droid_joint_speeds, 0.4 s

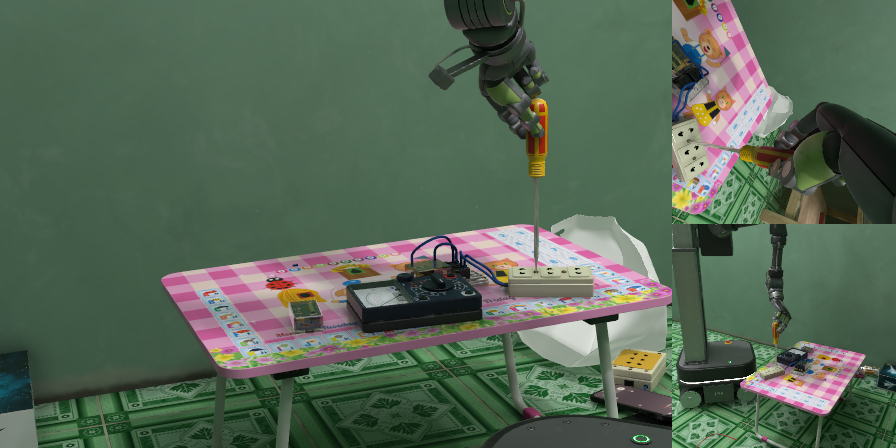R joints 109 23 -12 111 61 43 -44, 275 -414 512, -49 -29 -82, 60 -80 -7, 16, tips 16 36 112, 25 66 113, 2 69 115, -12 46 59, -26 43 54. Torso joints 567. Camera -175 918 766, 47 -85 -26, -88 -47 -5

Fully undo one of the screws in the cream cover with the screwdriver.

[-0.15, 0.05, -0.31, 0.36, -1.92, 0.58, 0.52, 0.99, 0.000, 0.000, 0.000, 0.000, 0.000, 0.000, 0.000, 0.000, 0.000, 0.000, 0.000, 0.000, 0.000, 0.000, 0.000, 0.000]
